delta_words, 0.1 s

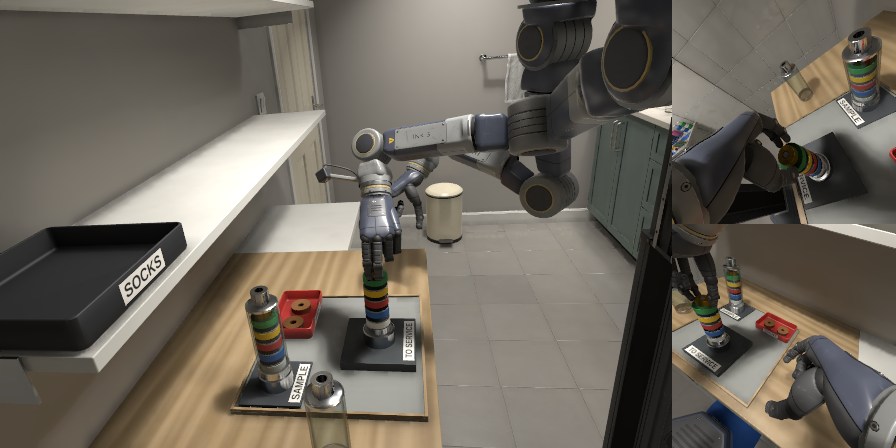R 115 452 995, 2 91 -42, -100 0 -5, 45, tips 15 6 125, 15 87 125, 6 44 74, -10 40 66, -21 39 59. L 29 430 764, -1 100 1, 4 0 100, 39, tips 15 -20 124, 24 -74 126, 6 -74 125, -10 -40 66, -21 -39 60. Base. Camera 632, -4 40 92, 99 10 0

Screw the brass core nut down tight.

R right 0 close 1t501500500i500500500m500500500r500500500l500500500 L left 1 near 1 ccw 27 close 1t500500500i500500500m500500500r500500500l500500500 B500500500
